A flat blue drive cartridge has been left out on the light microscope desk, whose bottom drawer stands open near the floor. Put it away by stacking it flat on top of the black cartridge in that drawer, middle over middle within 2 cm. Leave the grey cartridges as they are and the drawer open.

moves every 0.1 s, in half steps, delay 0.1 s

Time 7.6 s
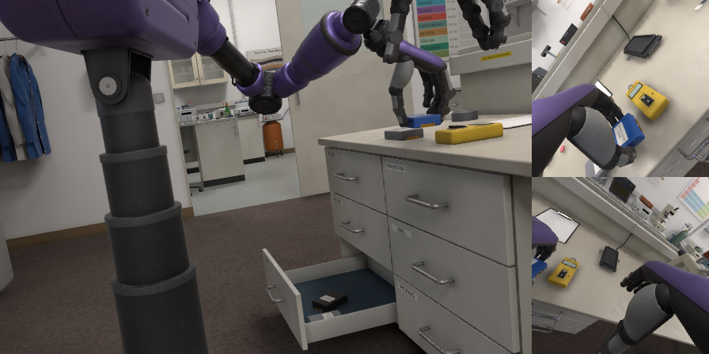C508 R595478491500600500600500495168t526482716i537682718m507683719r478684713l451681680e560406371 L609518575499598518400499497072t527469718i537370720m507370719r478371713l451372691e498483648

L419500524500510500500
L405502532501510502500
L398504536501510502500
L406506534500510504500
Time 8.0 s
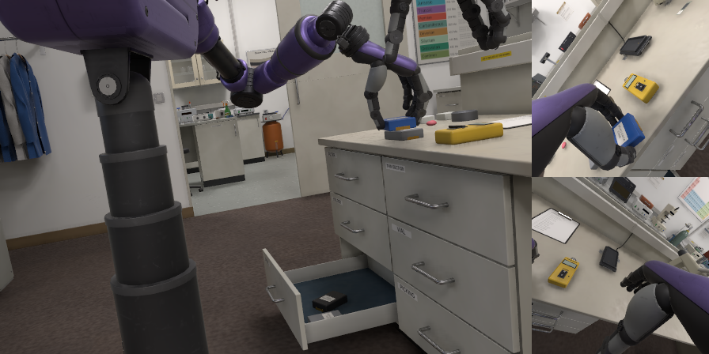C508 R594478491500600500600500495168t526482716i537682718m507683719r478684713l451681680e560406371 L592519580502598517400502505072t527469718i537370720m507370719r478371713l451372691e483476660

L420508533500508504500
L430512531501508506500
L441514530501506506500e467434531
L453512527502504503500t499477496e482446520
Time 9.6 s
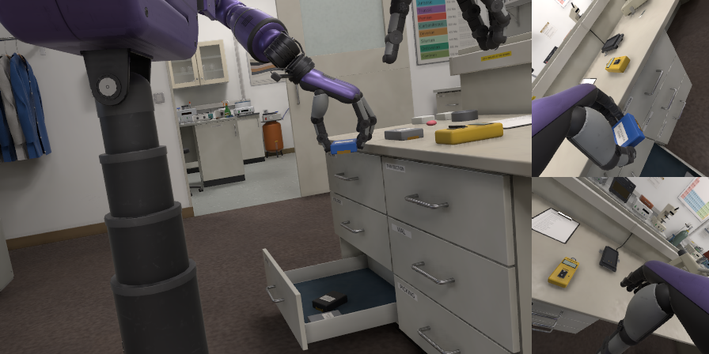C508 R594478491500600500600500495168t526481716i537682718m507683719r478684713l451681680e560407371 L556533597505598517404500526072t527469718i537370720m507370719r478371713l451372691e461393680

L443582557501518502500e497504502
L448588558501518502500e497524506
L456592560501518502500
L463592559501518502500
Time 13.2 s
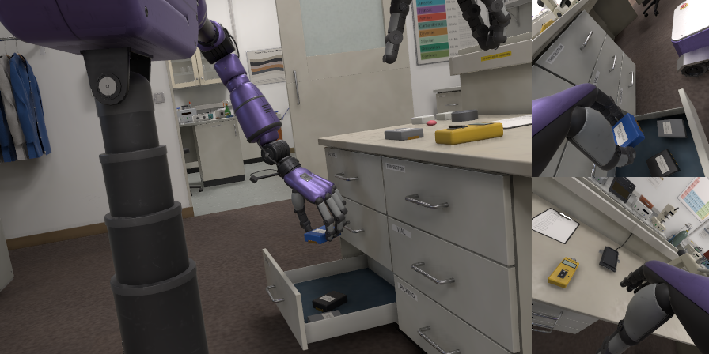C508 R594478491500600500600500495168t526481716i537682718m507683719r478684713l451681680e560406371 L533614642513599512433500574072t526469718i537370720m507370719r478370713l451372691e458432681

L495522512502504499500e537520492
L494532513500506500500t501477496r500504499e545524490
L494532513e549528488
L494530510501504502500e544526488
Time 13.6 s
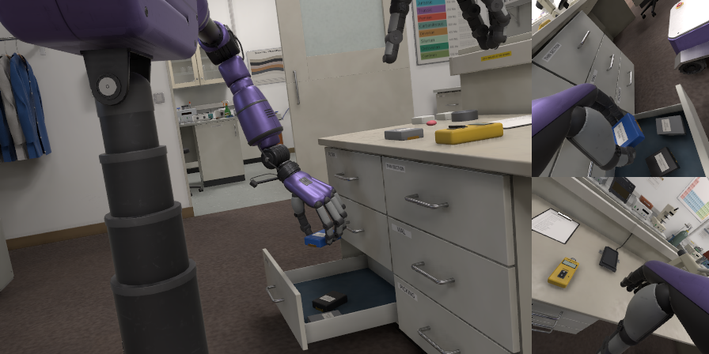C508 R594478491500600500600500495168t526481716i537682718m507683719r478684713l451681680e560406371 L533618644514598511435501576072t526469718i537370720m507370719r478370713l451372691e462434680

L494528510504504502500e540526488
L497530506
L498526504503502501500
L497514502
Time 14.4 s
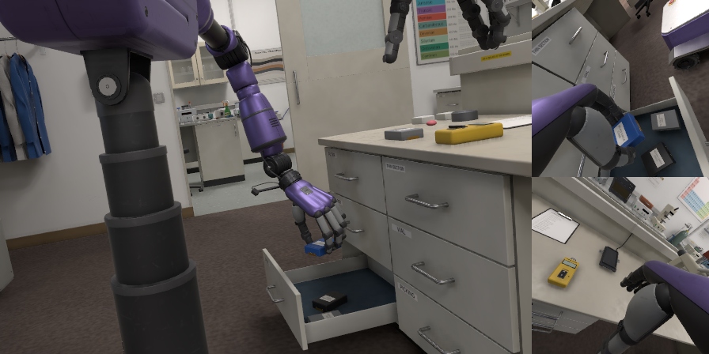C508 R594478491500600500600500495168t526481716i537682718m507683719r478684713l451681680e560406371 L532626647513598511437499578072t527469718i537370720m507370719r478371713l451372691e470440678

R497514499e500496496 L496512498e511522496
R497530499e501492497 L496528500e510538497
R497544502e501504497 L496544500e511552496
R498548501e503516498 L497548499e515556494
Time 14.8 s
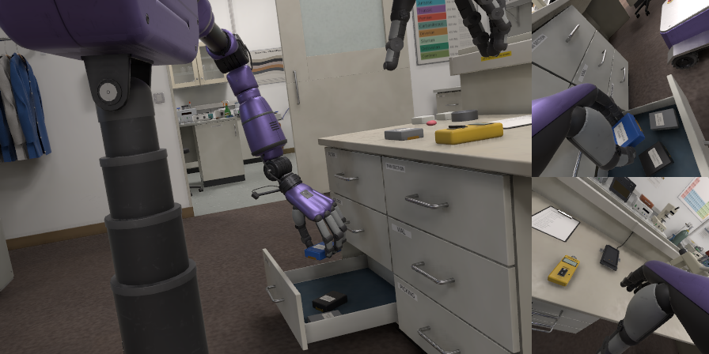C508 R594485491500600500600500495168t526481716i537682718m507683719r478684713l451681680e560404371 L532633647513599512437499578072t527469718i537370720m507370719r478371713l451372691e470446678

R497536499e503518498 L499538498e514548496
R497532499e503522498 L499532498e509544499
R497526499e503524498 L497526499e501540502
Re502512499 L502514499499500498500e503528501
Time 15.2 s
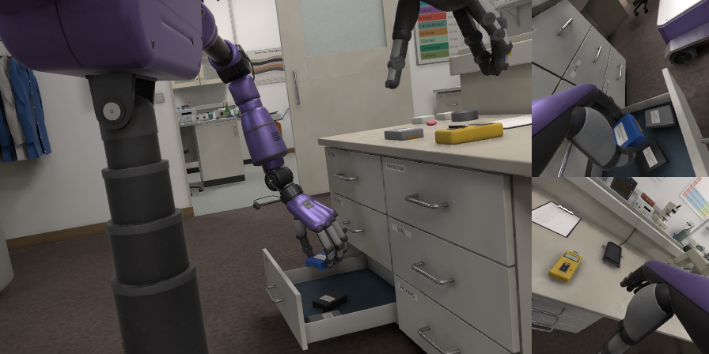C508 R594492491500600500600500495168t526481716i537682718m507683719r478684713l451681680e560406371 L532640647513598512437499578072t527469718i537370720m507370719r478371713l451372691e471452678

hold
L500494500
hold
hold
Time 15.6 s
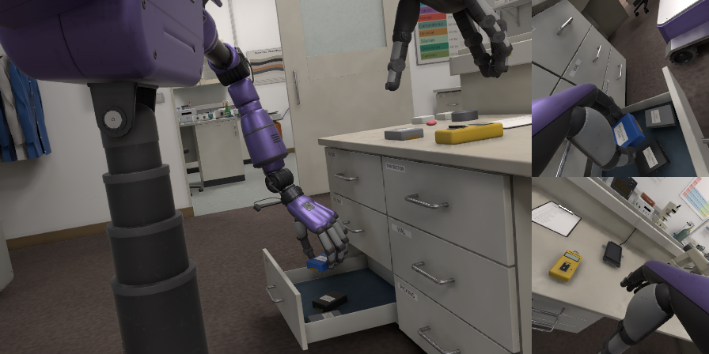C508 R594492491500600500600500495168t526481716i537682718m507683719r478684713l451681680e560405371 L532641647514598511437500578072t527469718i537370720m507370719r478371713l451372691e470454678

L498516504
L499530510
L498554517
L500572523e560568467
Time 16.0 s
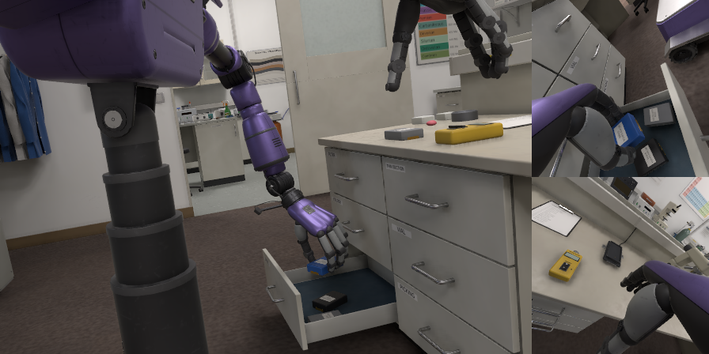C508 R594493491500600500600500495168t526481716i537682718m507683719r478684713l451681680e560406371 L532646648514599510437500578072t527469718i537370720m507370719r478371713l451372691e472457677

L500580528e579576456
L503580529e587578447
L502576527e589578439
L503570521e590574431
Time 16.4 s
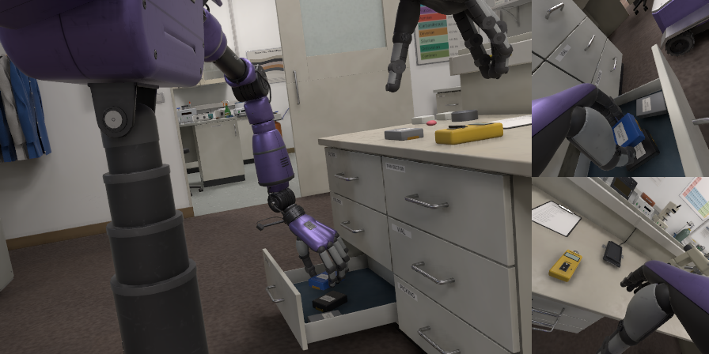C508 R594493491500600500600500495168t526481716i537682718m507683719r478684713l451681680e560406371 L532663654514599508437503578072t527469718i537370720m507370719r478371713l451372691e485472669

L504560519e576568432
L504546511512500500500e548552451
L503534505e524534470
R496498500 L500524500e513524479
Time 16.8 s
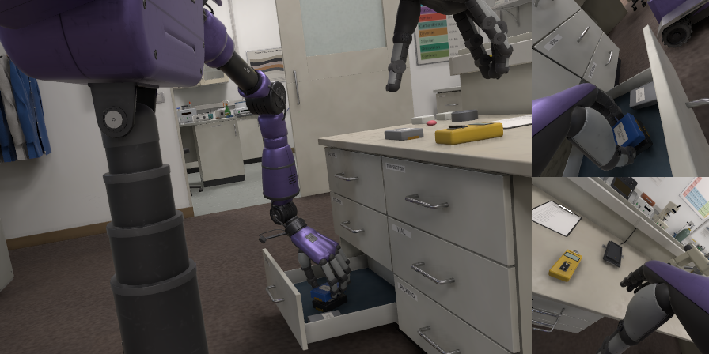C508 R594493491500600500600500495168t526481716i537682718m507683719r478684713l451681680e560406371 L533675657515598509437502578072t527469718i537370720m507370719r478371713l451372691e498487657

L499516498e509520483
L497508499e507512489
Le507508492
hold
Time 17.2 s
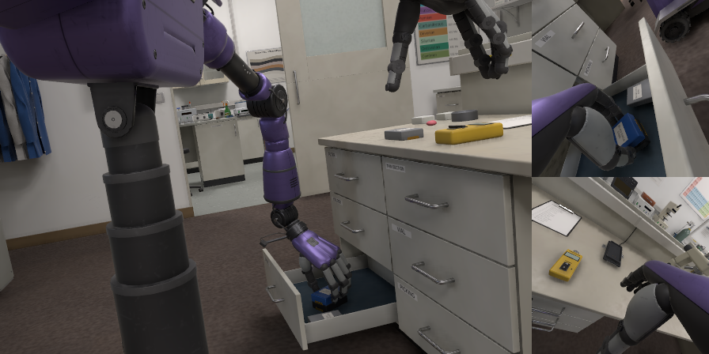C508 R594493491500600500600500495168t526481716i537682718m507683719r478684713l451681680e560406372 L533678657514598512437500578072t527469717i537371719m507370719r478371713l451372691e499490654

L497502502502500499500
hold
hold
L497500502
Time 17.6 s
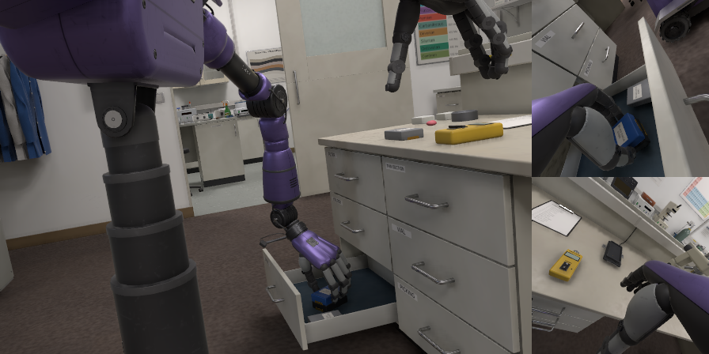C508 R594493491500600500600500495168t526481716i537682718m507683719r478684713l451681680e560406372 L533678657515598512437500578072t526469717i537371719m507370719r478371713l451372691e499490654

Lt500483498i499510499m501506499r500502500
Lt500494500i500503500m500502500r500501500
Lt500501500i500499500m500499500r500499500l500499500
L498500501t500502500i500498500m500498500r500498500l500497500
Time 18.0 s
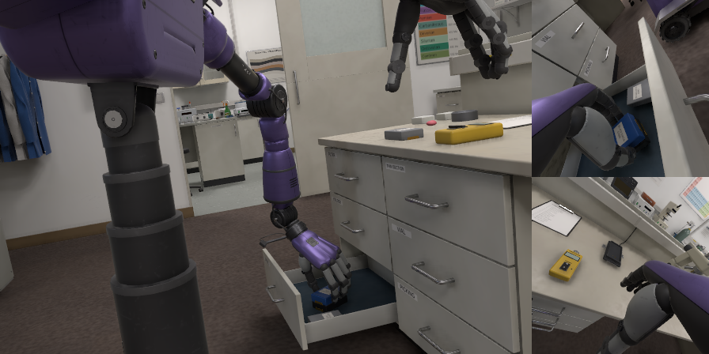C508 R594493491500600500600500495168t526481716i537682718m507683719r478684713l451681680e560406372 L533678657515598512437500578074t527470718i537370720m507370719r478370713l451372691e499490654

Lt500503500i500497500m500497500r500496500l500496500
Lt500504500i500496500m500496500r500495500l500495500
Lt500508500i500489500m500490500r500489500l501487500
Lt500506500i500491500
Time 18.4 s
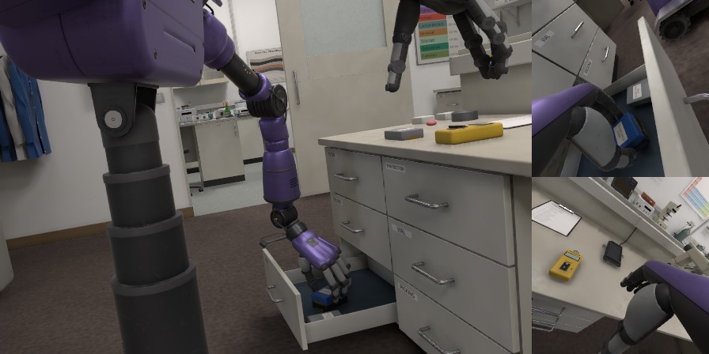C508 R594493491500600500600500495168t526481716i537682718m507683719r478684713l451681680e560406372 L533678657515598512437500578082t527473718i537366720m507366719r478366713l451367691e499490654

Lt500503500i500495500l500490500
Lm500499500l500495500
L498496501
L498482501
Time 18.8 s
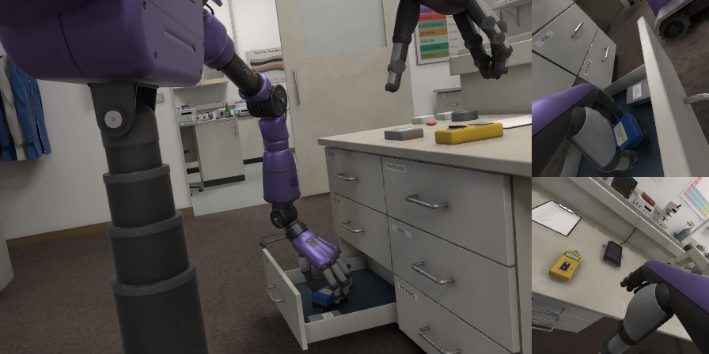C508 R594493491500600500600500495168t526481716i537682718m507683719r478684713l451681680e560406372 L533678657515598512437500578094t526478718i537358720m507358719r478358713l452354691e499490654

L498464501498500501500
L497440502497500502500e492442535
L494418501497500502500t500504500i500496500m500496500r500496500l500497500e468420556
L489398502t500512500i500488500m500488500r500488500l501493500e457402562
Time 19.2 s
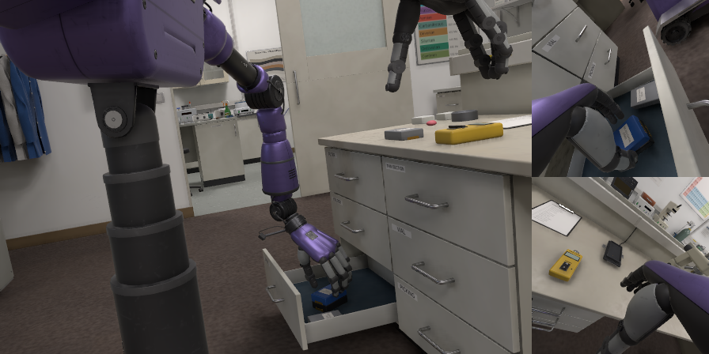C508 R594493491500600500600500495168t526481716i537682718m507683719r478684713l451681680e560406372 L532669657514598513437499578093t527478718i537359720m507358719r478358713l452354691e497482660

L487388498t500520500i500480500m500480500r500480500l501487498
L486392496t500525500i500479500m500475500r500477500l500483495
L485402497t500525500i500474500m500474500r500480499l500480492
L486414499t500519499i500483500m500479500r500483500l499481492
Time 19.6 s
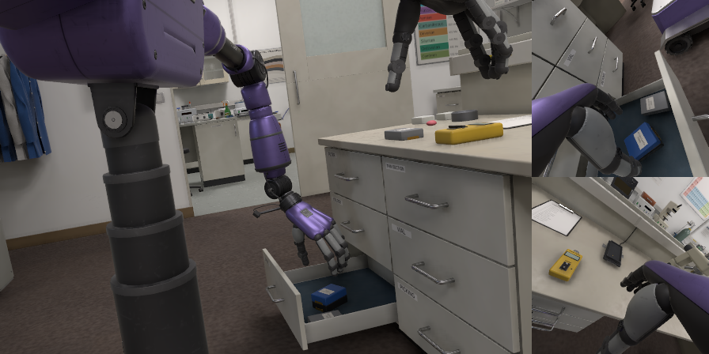C508 R594493491500600500600500495168t526481716i537682718m507683719r478684713l451681680e560406372 L530644657514598514437498578151t526507718i537330720m507329720r478331713l452333687e480454676

L487424498t500512498r500488500
L488436495496498498500i500496499r500490500l499493497
L491456496l499497498
L494480497i500497499
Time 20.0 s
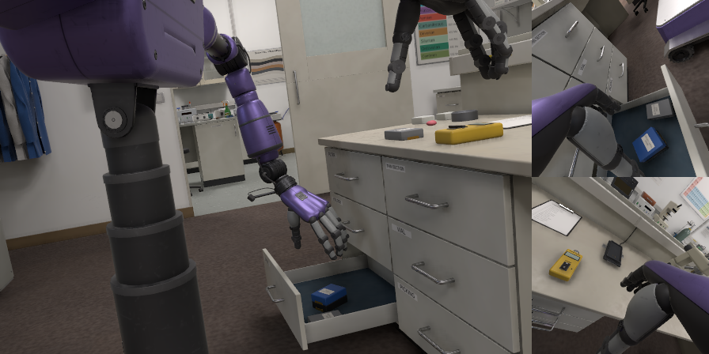C508 R594493491500600500600500495168t526481716i537682718m507683719r478684713l451681680e560406372 L528631656515598513437499578168t526518716i537320719m507317720r478317713l451320680e469445680

hold
hold
hold
Ll499494497
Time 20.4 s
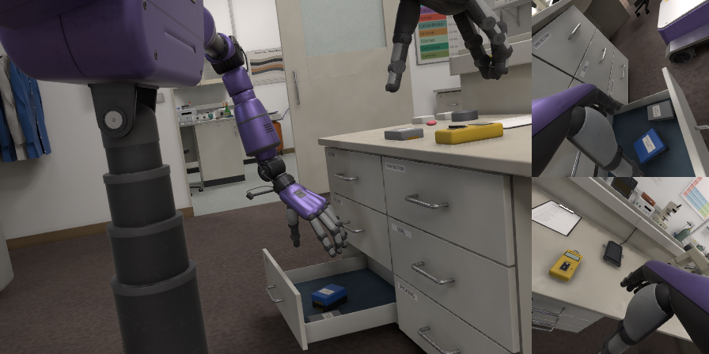C508 R594493491500600500600500495168t526481716i537682718m507683719r478684713l451681680e560406372 L527630656515598512437500578168t526518716i537319719m507317720r478316713l452325683e466443681

hold
hold
hold
hold
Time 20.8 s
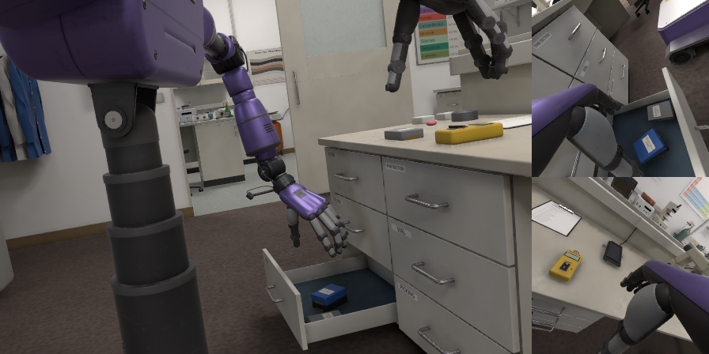C508 R594493491500600500600500495168t526481716i537682718m507683719r478684713l451681680e560406372 L527630656515598512437500578168t526518716i537319719m507317720r478316713l451319680e466443681

hold
hold
hold
hold
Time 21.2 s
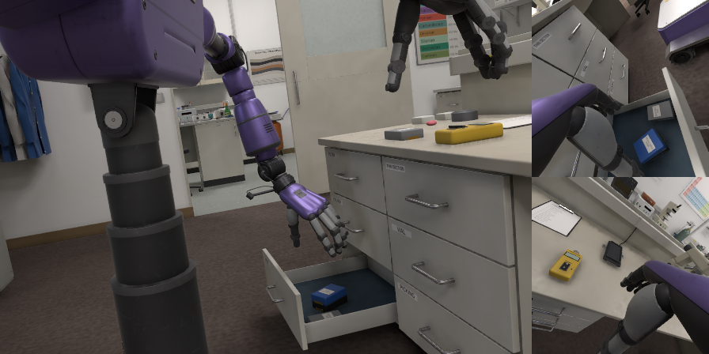C508 R594493491500600500600500495168t526481716i537682718m507683719r478684713l451681680e560406372 L527630656515598512437500577168t526518716i537319719m507317720r478316713l451319680e466443681

hold
hold
hold
hold
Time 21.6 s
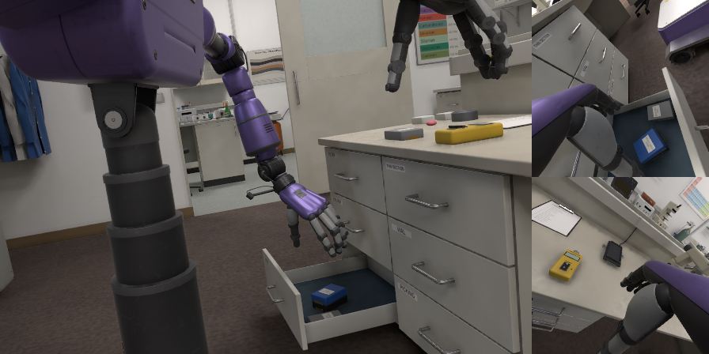C508 R594493491500600500600500495168t526481716i537682718m507683719r478684713l451681680e560406372 L527630656515598512437500577168t526518716i537319719m507317720r478316713l451319680e466443681

hold
hold
hold
hold
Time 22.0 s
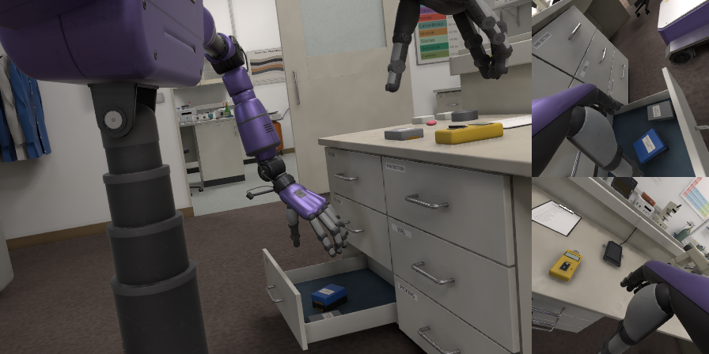C508 R594493491500600500600500495168t526481716i537682718m507683719r478684713l451681680e560406372 L527630656515598512437500577168t526518716i537319719m507317720r478316713l451319680e466443681

hold
hold
hold
hold
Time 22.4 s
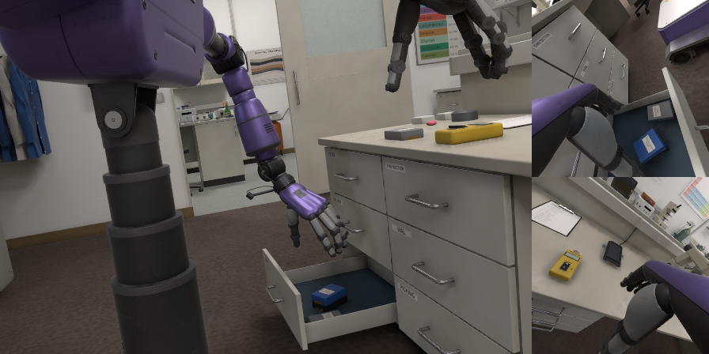C508 R594493491500600500600500495168t526481716i537682718m507683719r478684713l451681680e560406372 L527630656515598512437500577168t526518716i537319719m507317720r478316713l451319680e466443681

hold
hold
hold
hold
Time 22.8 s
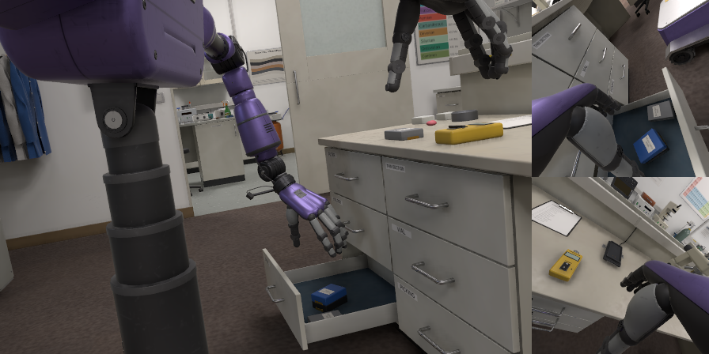C508 R594493491500600500600500495168t526481716i537682718m507683719r478684713l451681680e560406372 L527630656515598512437500577168t526518716i537319719m507317720r478316713l451319680e466443681

hold
hold
hold
hold
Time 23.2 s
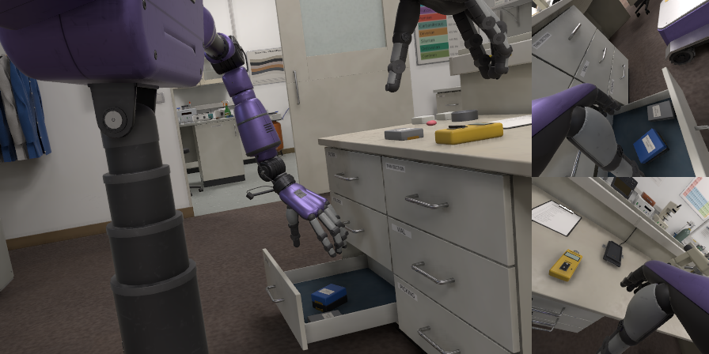C508 R594493491500600500600500495168t526481716i537682718m507683719r478684713l451681680e560406372 L527630656515598512437500577168t526518716i537319719m507317720r478316713l451319680e466443681

hold
hold
hold
hold
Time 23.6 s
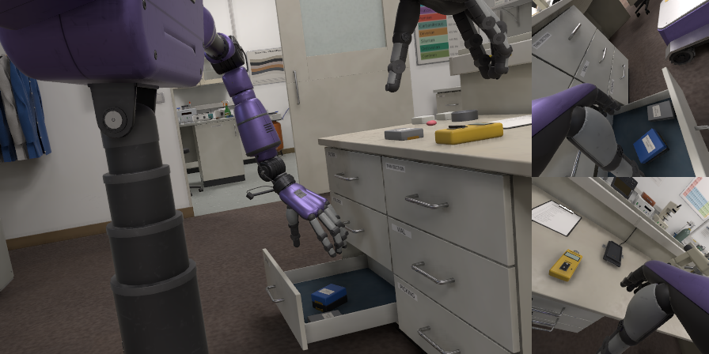C508 R594493491500600500600500495168t526481716i537682718m507683719r478684713l451681680e560406372 L527630656515598512437500577168t526518716i537319719m507317720r478316713l451319680e466443681

hold
hold
hold
hold
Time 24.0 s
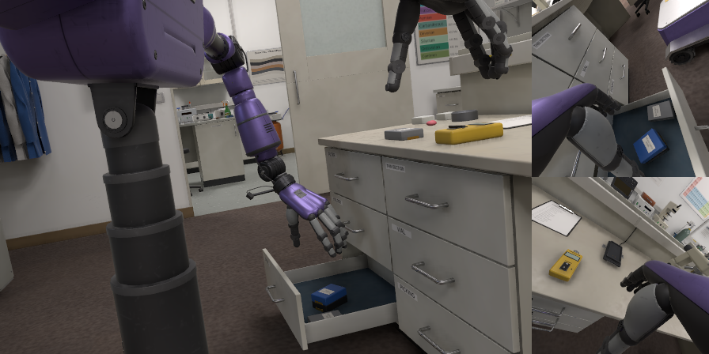C508 R594493491500600500600500495168t526481716i537682718m507683719r478684713l451681680e560406372 L527630656515598512437500577168t526518716i537319719m507317720r478316713l451319680e466443681

hold
hold
hold
hold
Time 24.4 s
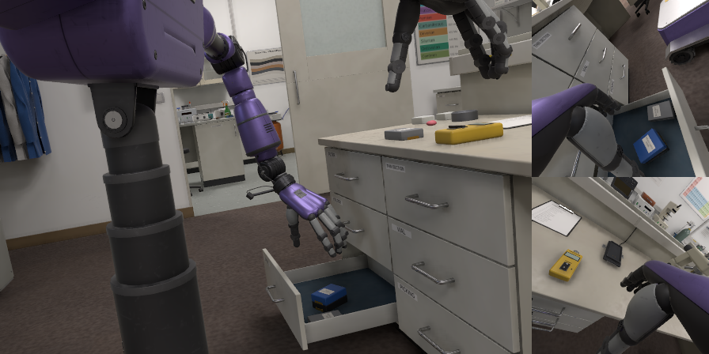C508 R594493491500600500600500495168t526481716i537682718m507683719r478684713l451681680e560406372 L527630656515598512437500577168t526518716i537319719m507317720r478316713l451319680e466443681

hold
hold
hold
hold
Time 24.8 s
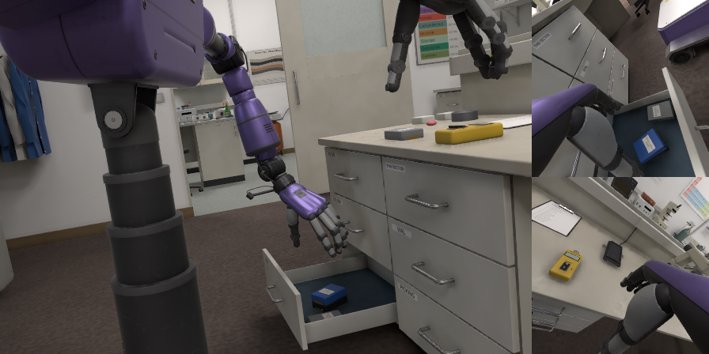C508 R594493491500600500600500495168t526481716i537682718m507683719r478684713l451681680e560406372 L527630656515598512437500577168t526518716i537319719m507317720r478316713l451319680e466443681

done
